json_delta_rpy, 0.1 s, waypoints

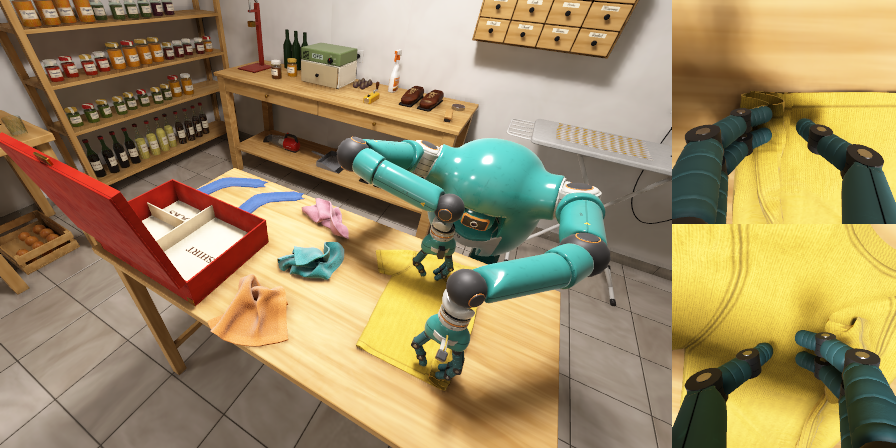R 414 -59 32, -2 4 -100, -42 90 4, 21, tips 0 -19 145, 12 19 147, -12 19 147. L 682 31 26, 15 1 -99, 0 -100 -1, 23, tips 0 20 145, 12 -19 146, -12 -19 146. Base. Camera 1116 -7 714, -68 -37 -63, -51 86 5

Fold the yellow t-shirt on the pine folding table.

{"right": {"position": {"x": 3.0, "y": -5.2, "z": -2.0}, "rotation": {"roll": -1.4, "pitch": -0.4, "yaw": 0.0}, "index": {"index_x": 0.0, "index_y": 0.8, "index_z": -0.1}, "middle": {"middle_x": 0.0, "middle_y": 0.8, "middle_z": -0.2}}, "left": {"position": {"x": 0.3, "y": -4.5, "z": 0.0}, "rotation": {"roll": -0.4, "pitch": 0.3, "yaw": 0.0}, "grip": 0.17, "thumb": {"thumb_x": 0.0, "thumb_y": 0.1, "thumb_z": 0.0}, "index": {"index_x": 0.0, "index_y": -0.6, "index_z": 0.2}, "middle": {"middle_x": 0.0, "middle_y": 0.3, "middle_z": -0.1}}, "base": {"forward": -0.1, "left": -0.4, "turn_left": 0.0}}
